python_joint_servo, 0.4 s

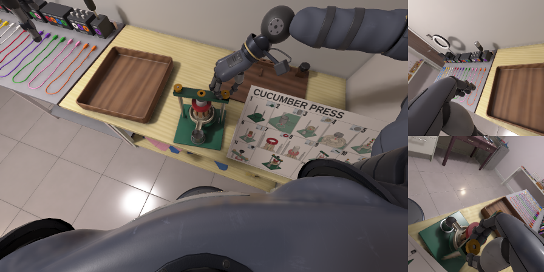R joints 90 58 -101 113 111 -52 -46, 436 -155 213, 0 -1 -100, 0 100 -1, 21, tips 14 29 124, 23 65 125, 6 65 124, -10 42 56, -22 41 51. L joints 96 54 -68 108 66 -98 62, 551 269 431, 1 0 -100, -97 -26 0, 96, tips 15 12 123, 21 -106 124, 4 -106 125, -13 -107 122, -28 -104 102. Torso joints 770. Base. Head -12 66. Camera 108 -13 658, 40 -8 -91, -21 -98 0
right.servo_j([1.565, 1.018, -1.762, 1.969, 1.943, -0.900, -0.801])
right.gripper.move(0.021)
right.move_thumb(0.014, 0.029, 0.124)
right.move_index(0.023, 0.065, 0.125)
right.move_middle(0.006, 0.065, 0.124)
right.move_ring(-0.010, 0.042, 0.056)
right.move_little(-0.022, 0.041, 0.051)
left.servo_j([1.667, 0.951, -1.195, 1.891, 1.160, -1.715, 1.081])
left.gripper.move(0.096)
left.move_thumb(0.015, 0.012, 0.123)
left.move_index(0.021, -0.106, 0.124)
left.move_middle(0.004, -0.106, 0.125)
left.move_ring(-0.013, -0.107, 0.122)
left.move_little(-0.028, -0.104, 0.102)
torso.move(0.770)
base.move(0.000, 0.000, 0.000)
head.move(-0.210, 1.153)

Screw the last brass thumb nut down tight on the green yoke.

right.servo_j([1.661, 1.091, -1.904, 2.203, 1.314, -0.708, 0.223])
right.gripper.move(0.007)
right.move_thumb(0.019, 0.049, 0.118)
right.move_index(0.022, 0.057, 0.123)
right.move_middle(0.006, 0.058, 0.122)
right.move_ring(-0.011, 0.042, 0.056)
right.move_little(-0.021, 0.041, 0.051)
left.servo_j([1.664, 0.954, -1.196, 1.892, 1.158, -1.711, 1.081])
torso.move(0.771)
